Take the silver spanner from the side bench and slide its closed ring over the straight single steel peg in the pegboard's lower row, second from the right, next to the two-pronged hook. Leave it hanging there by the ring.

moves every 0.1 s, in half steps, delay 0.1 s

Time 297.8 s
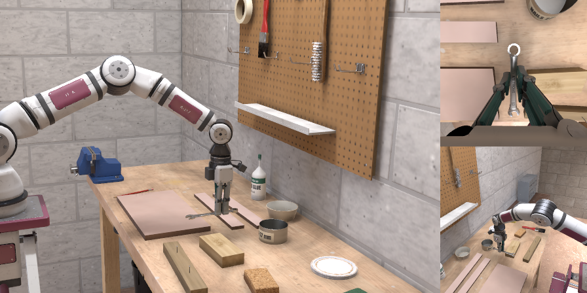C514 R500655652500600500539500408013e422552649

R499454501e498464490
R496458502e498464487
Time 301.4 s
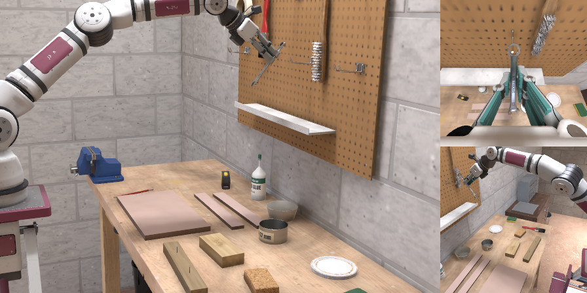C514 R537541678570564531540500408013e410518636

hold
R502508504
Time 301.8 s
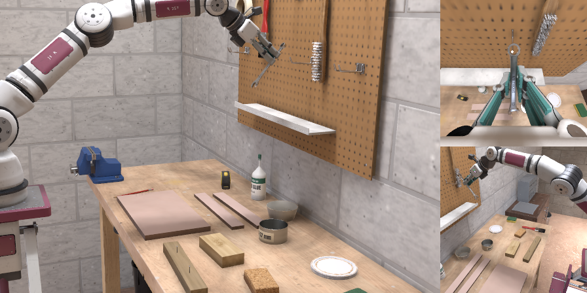C514 R538542678570564531540500408013e411518636

R516522509
R516518506500500503500
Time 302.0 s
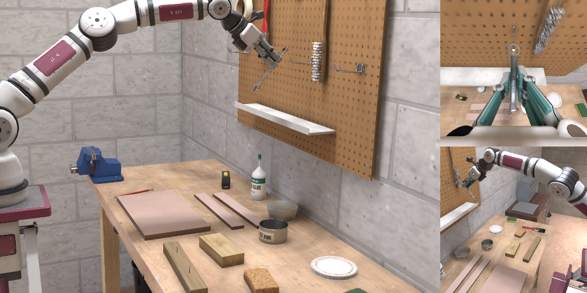C514 R540546680569566530540500408013e415523637

R512514508500500503500
R510510507
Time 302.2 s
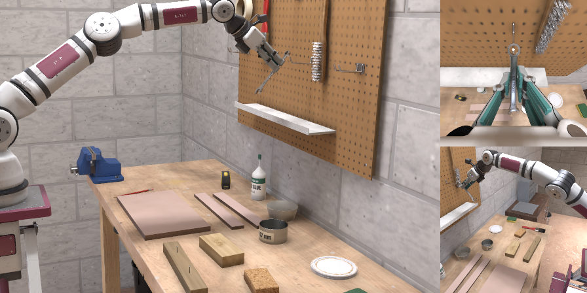C514 R542548680568567530540500408013e418526636

R509510505
R507510504
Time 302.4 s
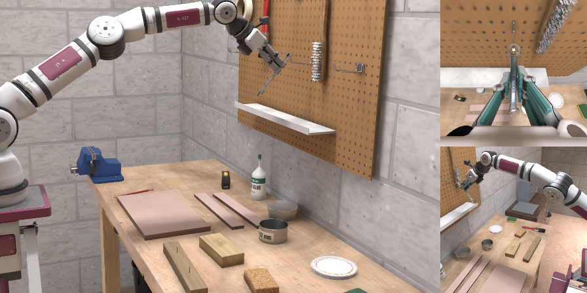C514 R543549681568567530540500408013e419528636

R507512504
R506510503
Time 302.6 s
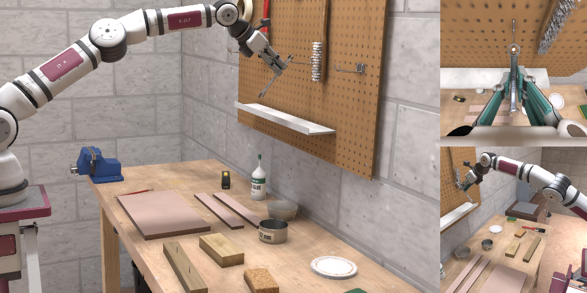C514 R544551682568567530540500408013e421529636

R506510503501500499500
R509512505505500488500
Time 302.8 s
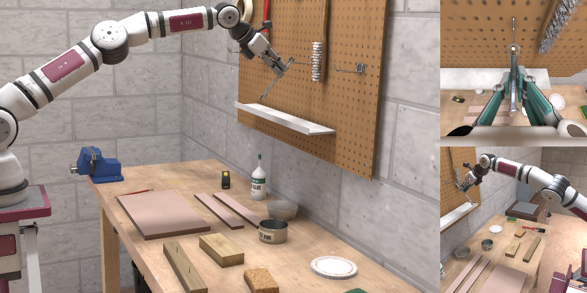C514 R545553682569566530540501408013e421530636

R510514507510500477500
R509510505513500471500
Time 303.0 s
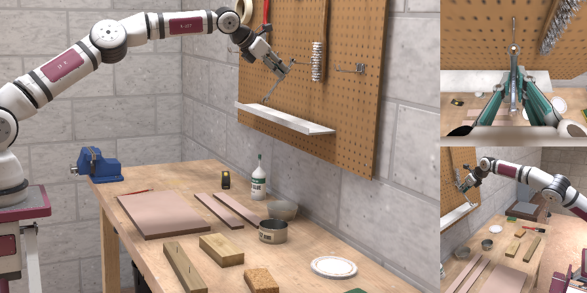C514 R547555683573560533540501408013e418527638

R510508504513500468500
R510508504511500470500
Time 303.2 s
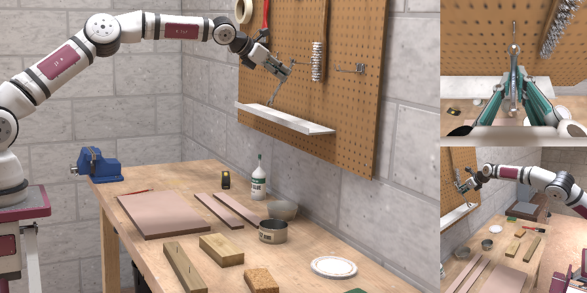C514 R548556683580549535540501408013e415523638

R510510504511500473500
R510512501509502478500
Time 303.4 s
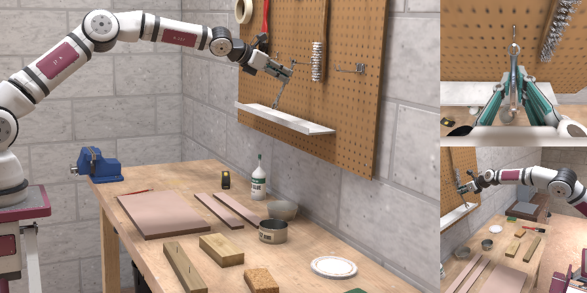C514 R550558684584539537540500408013e415521634

R506506500506502484500
R503506503505500488500
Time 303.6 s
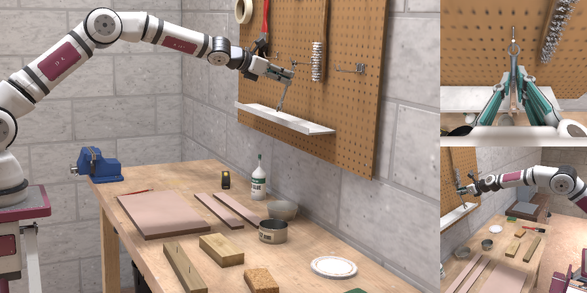C514 R551559684587532537539500408013e418520627

R504502501506498487500
R510500504509498481500
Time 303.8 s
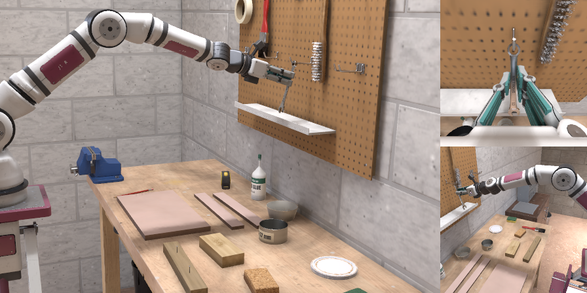C514 R551559685588528537539499408013e421520623

R515498508510498477500
R519496512512500475500
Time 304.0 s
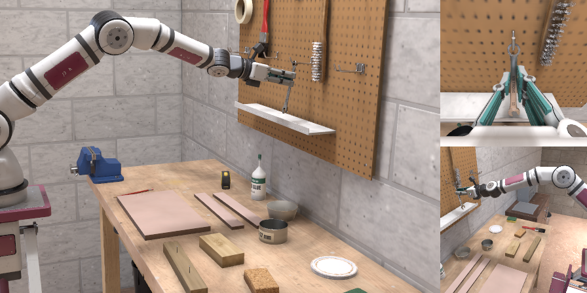C514 R553560685590520538539499408013e427522614

R520496513512498478500
R520500510509498484500
